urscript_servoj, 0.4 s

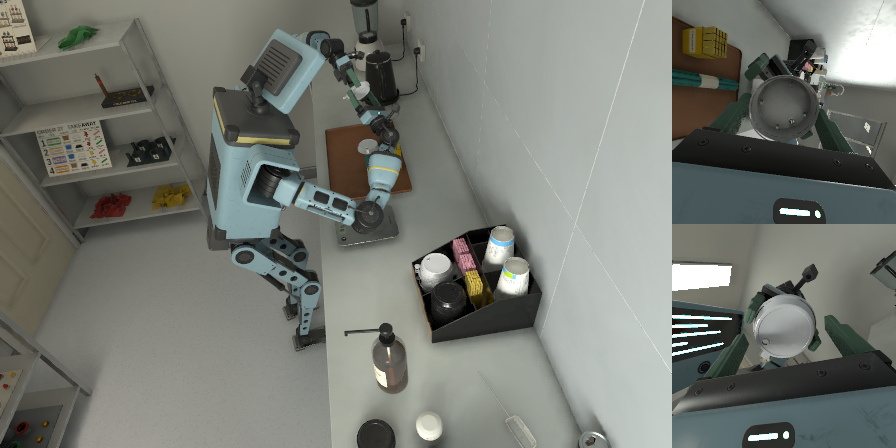R joints 78 32 -49 104 -8 38 -53, 465 -11 338, -13 85 50, 77 40 -49, 107. L joints 142 42 -93 107 134 -41 52, 463 5 347, 13 -86 -50, -19 -51 84, 87. Torso joints 435. Base. Camera 2 -1464 1165, 13 71 -69, 94 -32 -15
servoj([1.3649, 0.5527, -0.8500, 1.8126, -0.1426, 0.6703, -0.9242]) # right
rq_move(7) # right
servoj([2.4697, 0.7271, -1.6317, 1.8739, 2.3449, -0.7076, 0.9132]) # left
rq_move(54) # left
set_torso([0.435])
set_base([0.000, 0.000, 0.0000])

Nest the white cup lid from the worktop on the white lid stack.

servoj([1.3766, 0.5400, -0.8566, 1.8168, -0.1484, 0.6485, -0.9186]) # right
rq_move(56) # left
set_base([0.000, 0.000, -0.0001])
